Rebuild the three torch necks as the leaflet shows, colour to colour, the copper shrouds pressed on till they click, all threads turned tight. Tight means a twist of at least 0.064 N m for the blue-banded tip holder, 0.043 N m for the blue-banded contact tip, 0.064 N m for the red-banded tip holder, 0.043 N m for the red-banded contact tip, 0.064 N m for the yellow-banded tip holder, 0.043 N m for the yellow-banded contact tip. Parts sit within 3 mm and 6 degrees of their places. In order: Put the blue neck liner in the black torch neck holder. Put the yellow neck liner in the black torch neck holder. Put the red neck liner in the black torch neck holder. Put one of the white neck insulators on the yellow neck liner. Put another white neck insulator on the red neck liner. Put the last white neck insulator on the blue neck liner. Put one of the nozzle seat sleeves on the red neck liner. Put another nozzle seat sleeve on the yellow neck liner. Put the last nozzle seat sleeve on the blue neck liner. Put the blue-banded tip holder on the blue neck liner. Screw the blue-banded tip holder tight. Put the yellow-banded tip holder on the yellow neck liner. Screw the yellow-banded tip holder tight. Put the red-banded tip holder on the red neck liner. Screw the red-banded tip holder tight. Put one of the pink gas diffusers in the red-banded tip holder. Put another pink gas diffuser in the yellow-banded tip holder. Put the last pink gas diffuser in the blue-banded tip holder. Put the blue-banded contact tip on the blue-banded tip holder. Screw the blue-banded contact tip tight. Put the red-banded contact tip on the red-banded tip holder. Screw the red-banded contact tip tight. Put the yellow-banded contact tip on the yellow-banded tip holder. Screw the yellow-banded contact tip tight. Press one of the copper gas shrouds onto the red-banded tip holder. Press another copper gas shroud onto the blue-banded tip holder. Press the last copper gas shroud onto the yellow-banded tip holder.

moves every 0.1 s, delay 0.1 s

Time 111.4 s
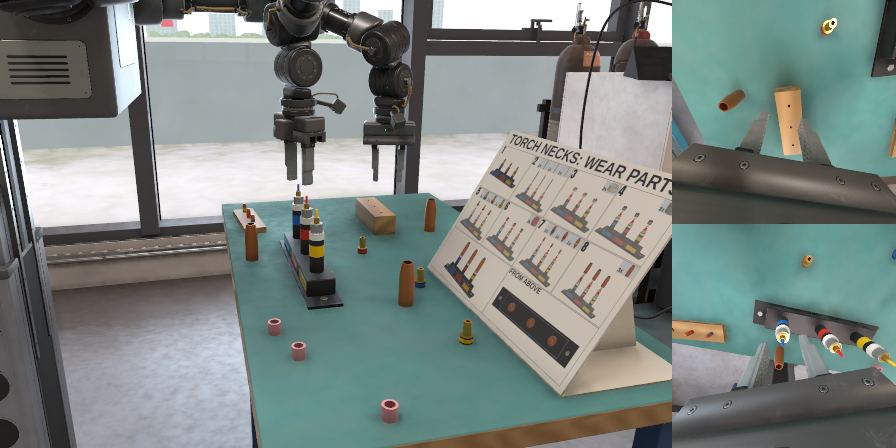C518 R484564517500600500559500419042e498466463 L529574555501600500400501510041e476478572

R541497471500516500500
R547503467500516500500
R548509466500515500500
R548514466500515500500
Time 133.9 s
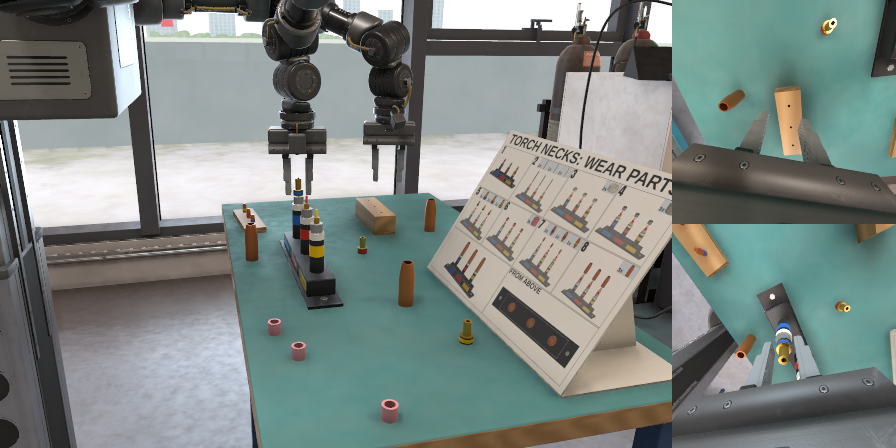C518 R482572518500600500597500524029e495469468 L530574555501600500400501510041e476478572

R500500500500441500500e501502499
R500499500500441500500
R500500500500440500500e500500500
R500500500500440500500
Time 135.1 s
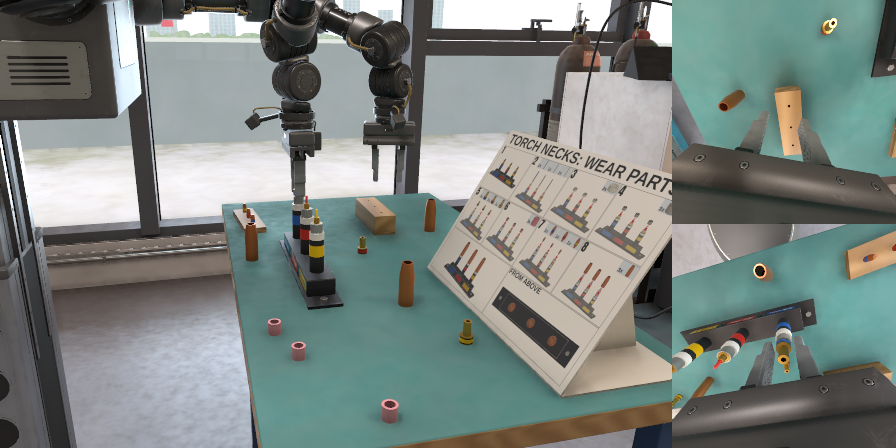C518 R482572518500600500478500597029e492464470 L530574555501600500400501510041e476478572

hold
hold
hold
hold
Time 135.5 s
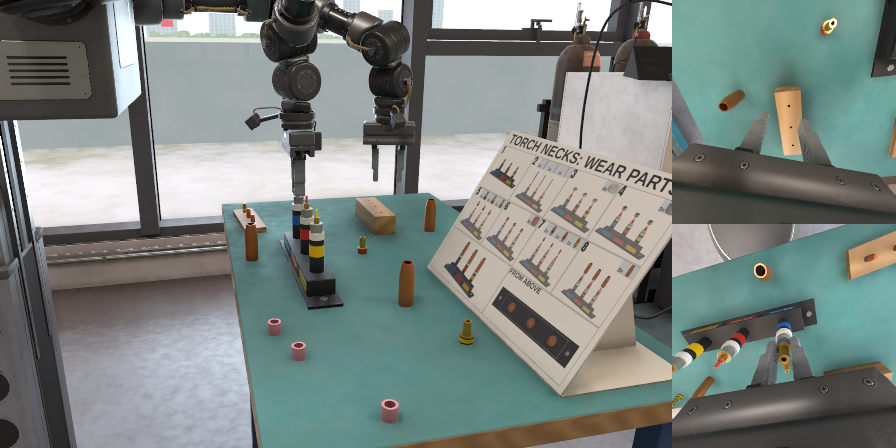C518 R482572518500600500477500597019e492464470 L530574555501600500400501510041e476478572

hold
R499500500500512500500
R499500500500534500500
R499500500500552500500
R499500500500559500500
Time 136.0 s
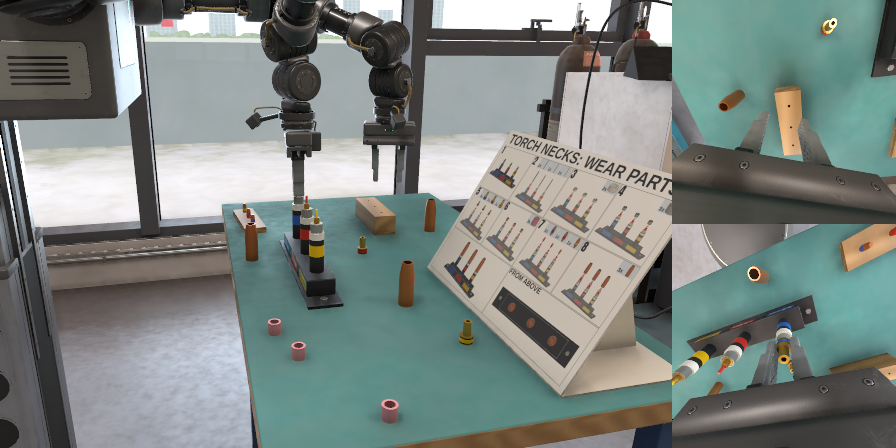C518 R482572518500600500505500600019e494467469 L530574555501600500400501510041e476478572

R499500500501560500500
R499500500501559500500
R499500500501560500500
R500500500500560500500
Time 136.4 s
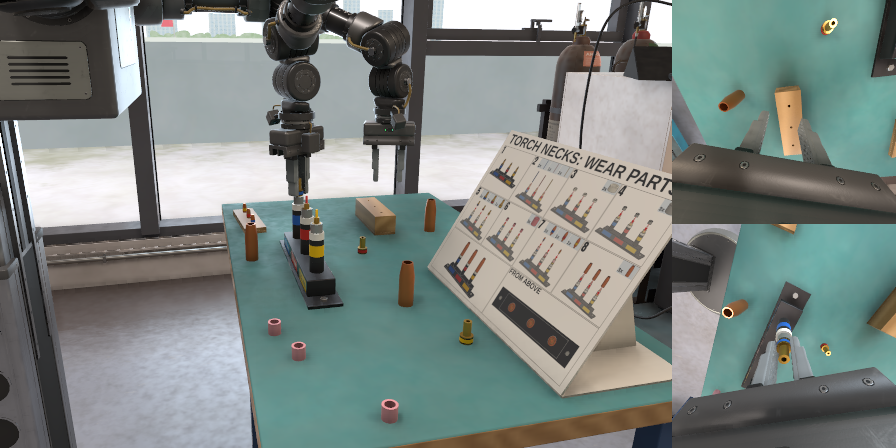C518 R482572518500600500576500565019e496473466 L530574555501600500400501510041e476478572

R500500500501560500500
R500500501501559500500e503513496 Le500500500
R500500501501560500500e501506498 Le500500500
R500500501500559500500e500501501
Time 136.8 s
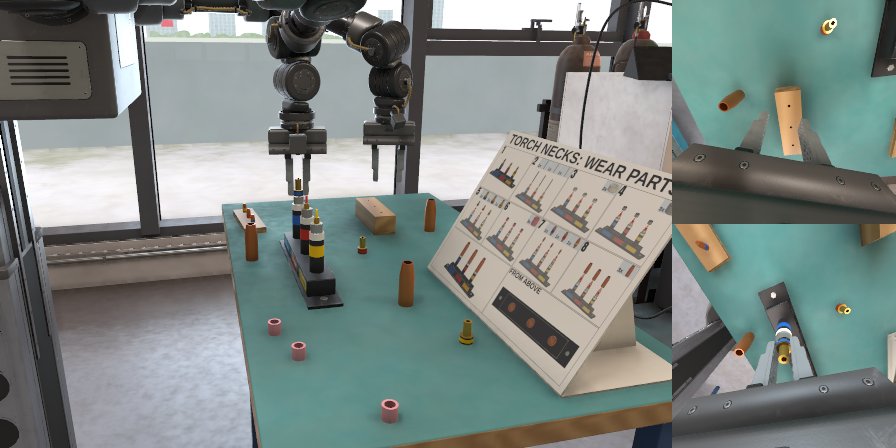C518 R482572518500600500599500489019e497478465 L530574555501600500400501510041e476478572

R500500501500560500500e500500501
R500500500500560500500e500500499
R500500500500560500500e501499500
R500500500500560500500e501500500
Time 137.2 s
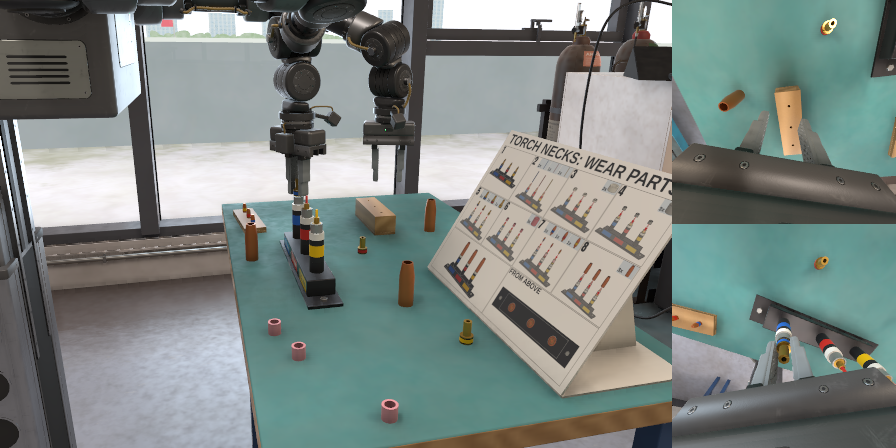C518 R482572518500600500560500420019e497478465 L530574555501600500400501510041e476478572

R500500500500560499500e500500500 Le501499500
R500500500500560499500e500501500 Le501500500
R500500500500559500500e501500500
R500500500500559500500e501501500
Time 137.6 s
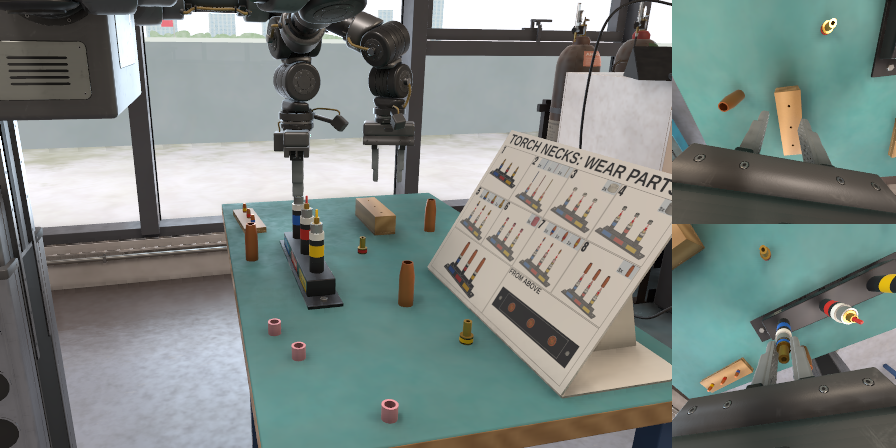C518 R481572518500600500483500401019e498479465 L530574555501600500400501510041e476478572

R500500500500559500500e501501500
R500500500500560500500e501501500
R500500500500560500500e501500500
R500500500500560499500e500499500 Le501500500
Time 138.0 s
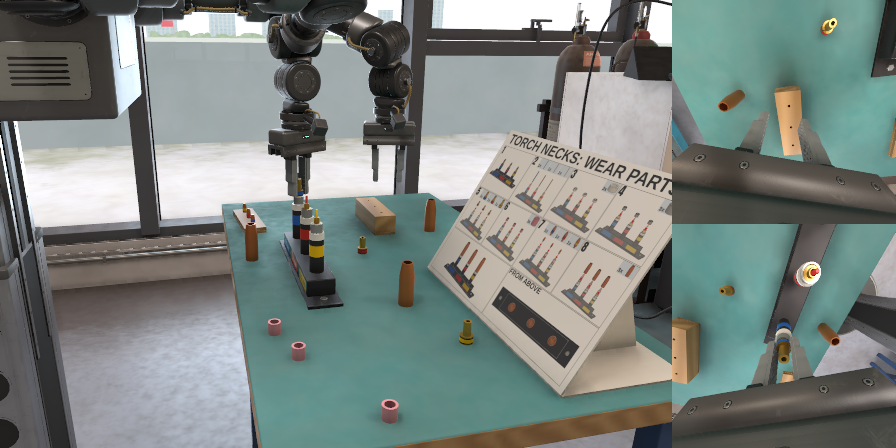C518 R482572518499600500417499444019e498479465 L530574555501600500400501510041e476478572

R500500500500560499500e500499500 Le501500500
R500500500500560499500e500499500 Le500499499
R500500500501560500500e500500500 Le500498500
R500500500501559500500
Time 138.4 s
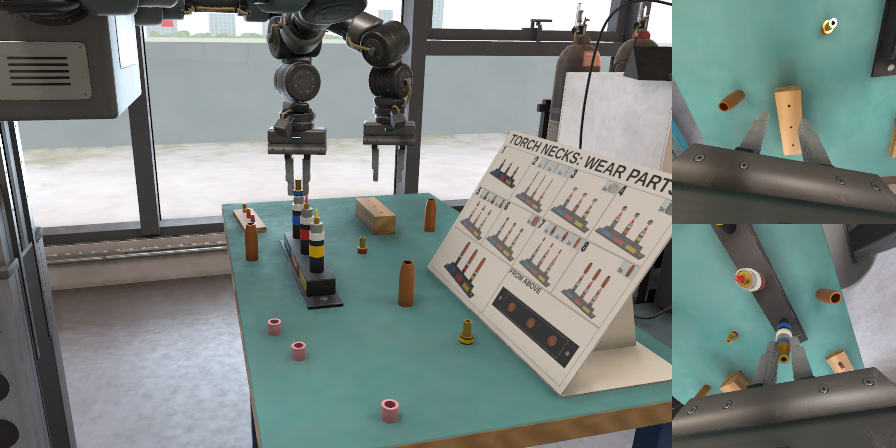C518 R482572518500600500403500522019e498479465 L530574555501600500400501510041e476478572

R500500500500547500500
R500500500500527500500
hold
hold
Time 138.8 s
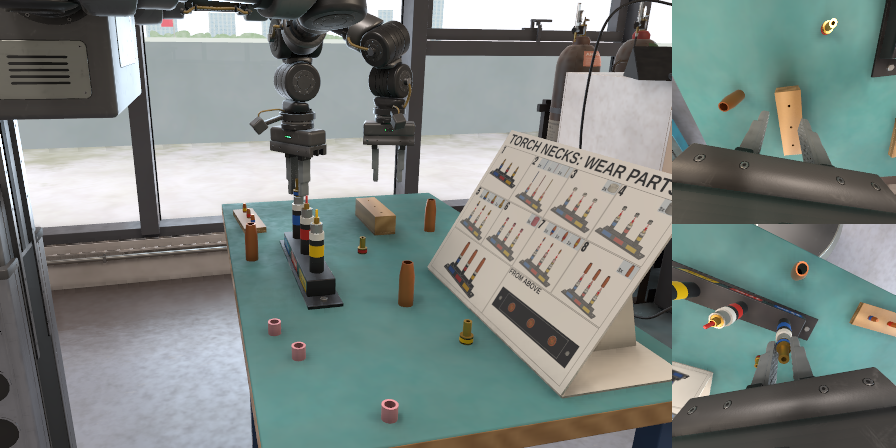C518 R482572518500600500427500569018e498481464 L530574555501600500400501510041e476478572

hold
R499500500500499500510
hold
hold
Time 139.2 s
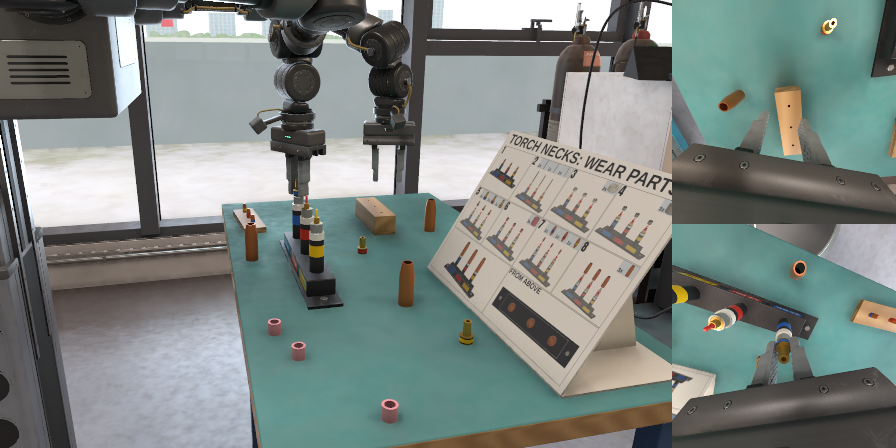C518 R482572518500600500427500569021e498481464 L530574555501600500400501510041e476478572

hold
hold
hold
R501500500500488500500
R501500500500467500500e500489503
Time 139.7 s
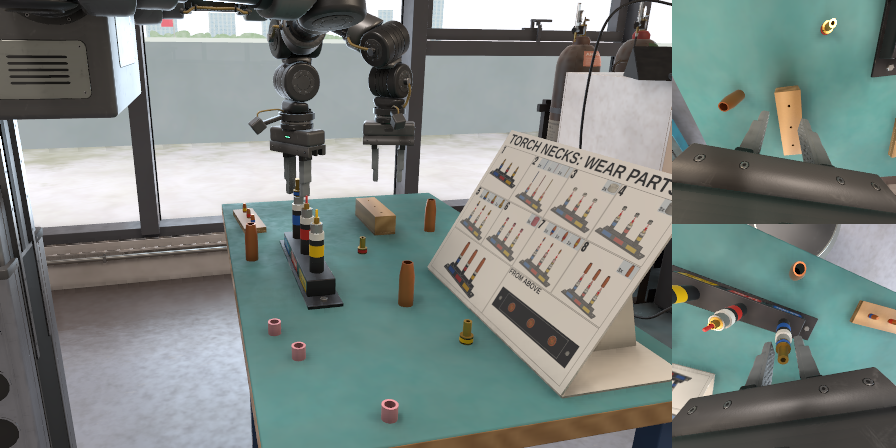C518 R481572518500600500426500568028e498481464 L530574555501600500400501510041e476478572

R500500500500449500500
R499500499500441500500
R499499500500440500500e496483505
R500499500500440500500
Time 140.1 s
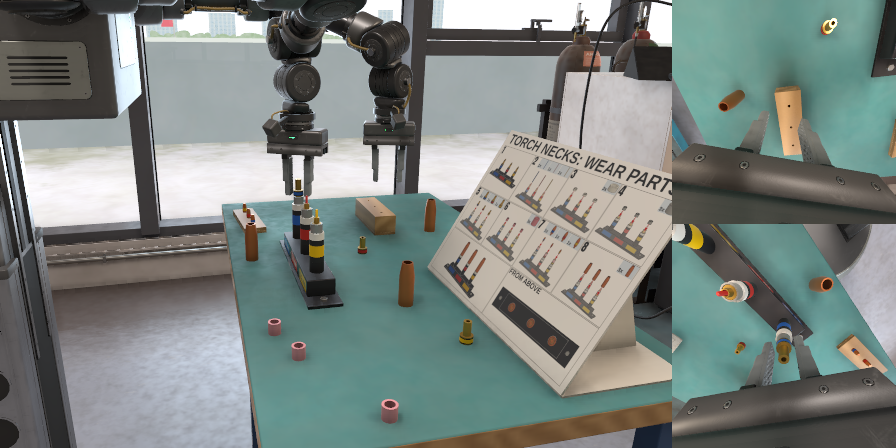C518 R482572518500600500400500507028e497475466 L530574555501600500400501510041e476478572

R500500500500440500500
R500500499500440500500e495483505
R500500500500440500500e497489503
R500499500500441500500
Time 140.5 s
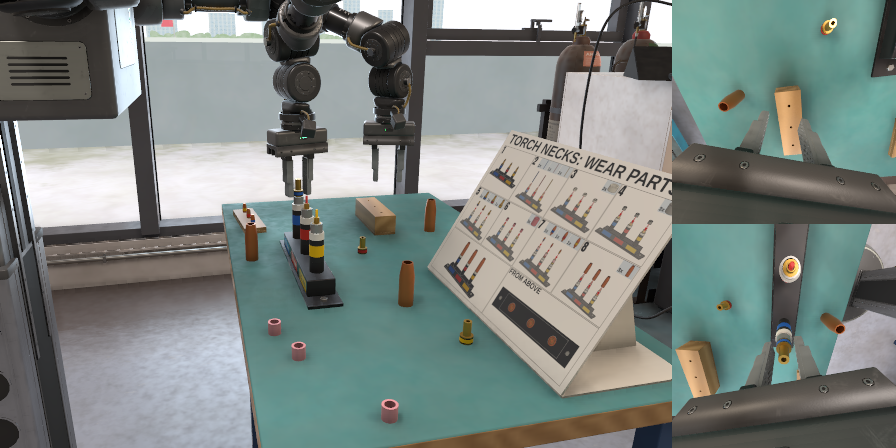C518 R482572518500600500427500432028e495469468 L530574555501600500400501510041e476478572

R500500500500441500500e500501500
R500500499499440500500
R500500499499440500500e501502499
R500499500500440500500e500500500
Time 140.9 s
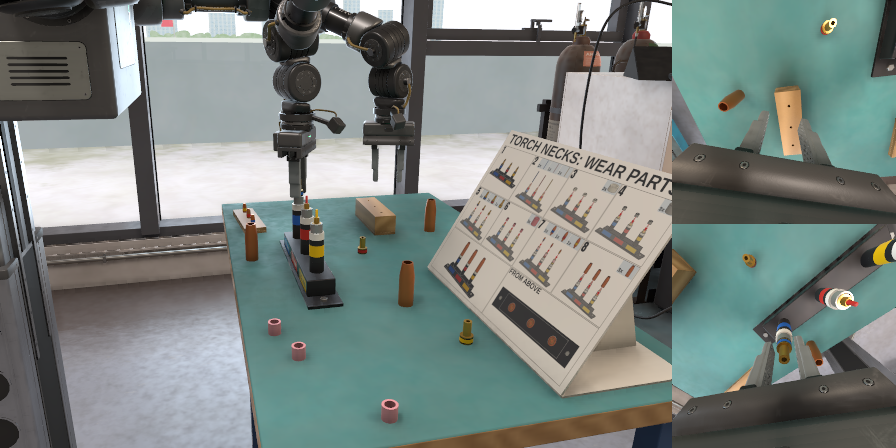C518 R482572518500600499499499400028e494469468 L530574555501600500400501510041e476478572

R500500500500441500500e501501499
R500500499500440500500e501501499
R500500499500440500500e500500500
R500500500500440500500e501502499
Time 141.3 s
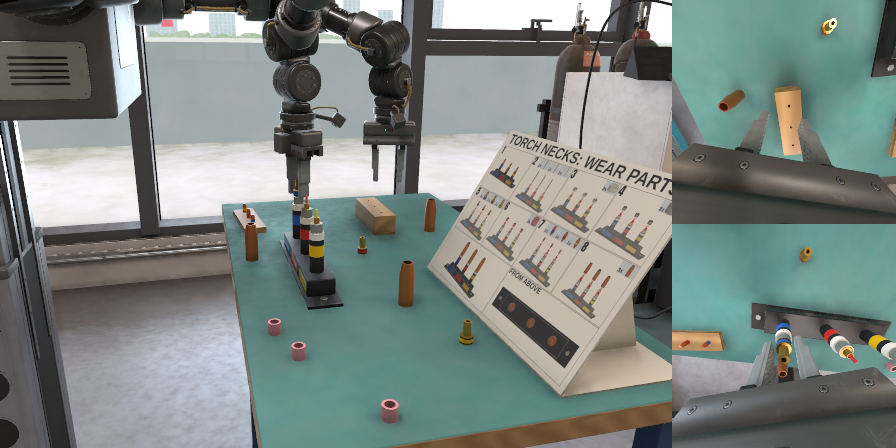C518 R482572518500600500572500431028e495469468 L530574555501600500400501510041e476478572

R500500500500440500500
R500500500500441500500e500500500
R500499500500440500500e500500500
R500500500500440500500e500501500
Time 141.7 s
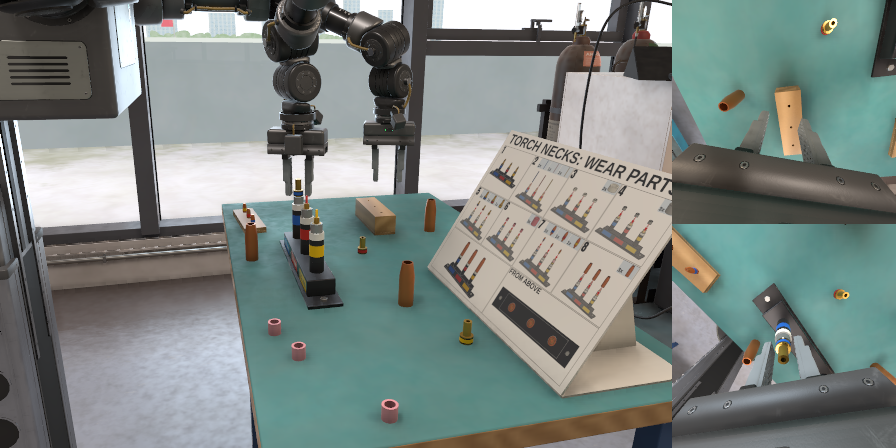C518 R482572518500600500600500505028e495469468 L530574555501600500400501510041e476478572

R500500499500441500500e500502500
R500500499500440500500e499499501
R500499500500440500500e500501500
R500500500500440500500
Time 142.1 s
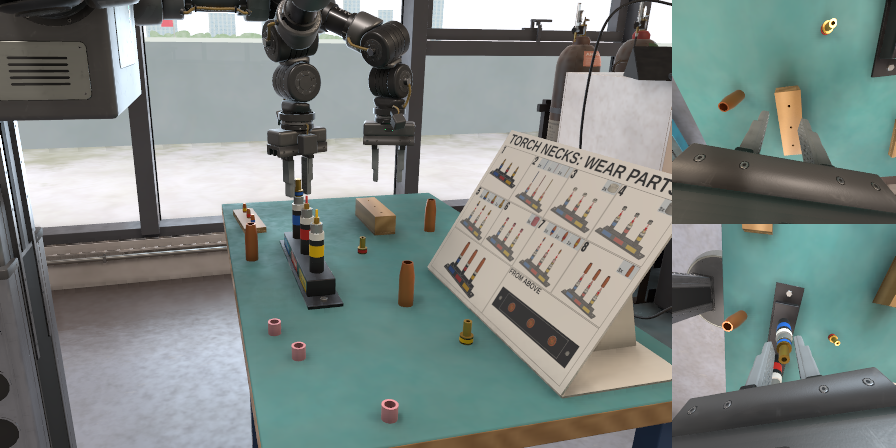C518 R482572518500600500565500576028e495468468 L530574555501600500400501510041e476478572

R499500500500453500500
R500500500500474500500
hold
hold
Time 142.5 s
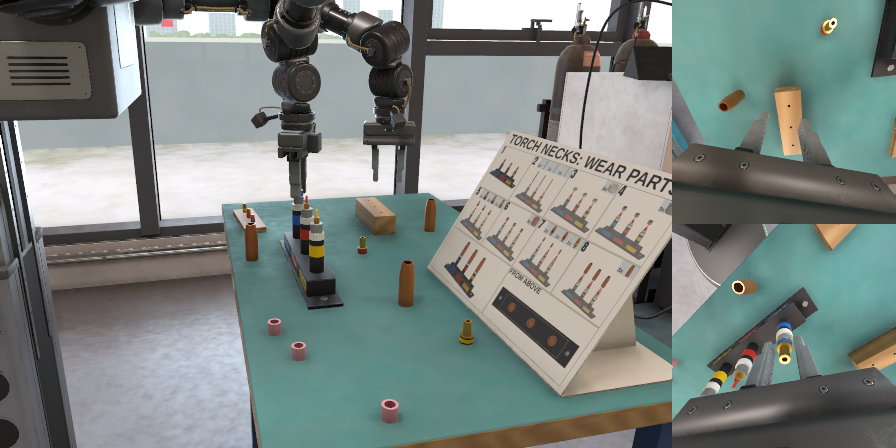C518 R482572518500600500517500599028e494467469 L530574555501600500400501510041e476478572

R500500500500500500500
hold
R500499500500500500485
hold
hold
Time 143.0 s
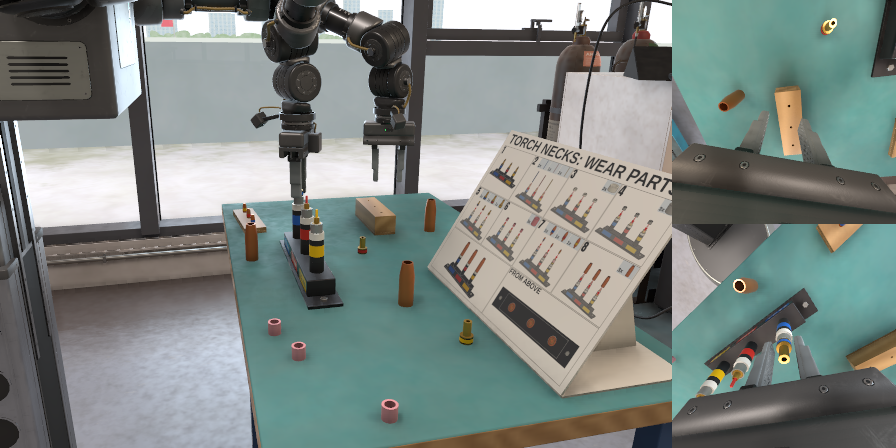C518 R482572518500600500516500599019e494467469 L530574555501600500400501510041e476478572

hold
R500500499500504500500
R500500499500523500500
R500500499500544500500
